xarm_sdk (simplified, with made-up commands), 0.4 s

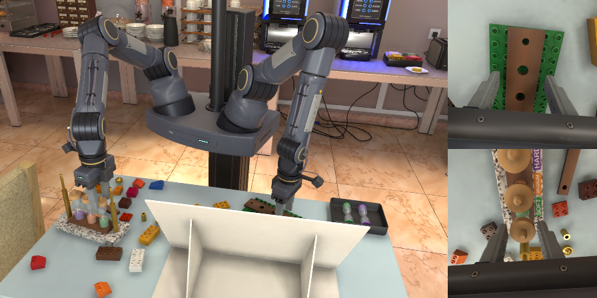R 580 -36 120, 0 0 -100, -99 -12 0, 39. L 272 402 36, 0 0 -100, 99 -13 0, 59. Base. Camera 1158 632 742, -78 -39 -48, -46 89 3
right.set_servo_cartesian([579.7, -35.8, 120.5, -179.9, 0.0, -83.4])
right.set_gripper_position(304)
left.set_servo_cartesian([271.7, 402.0, 36.3, -179.7, 0.1, 82.4])
left.set_gripper_position(459)
base.move(0.0, 0.0, 0.0)

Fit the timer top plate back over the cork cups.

right.set_servo_cartesian([579.6, -35.7, 120.0, -179.8, 0.0, -83.4])
right.set_gripper_position(374)
left.set_servo_cartesian([271.3, 402.3, 25.7, -179.8, 0.0, 82.5])
base.move(0.0, -0.1, 0.0)
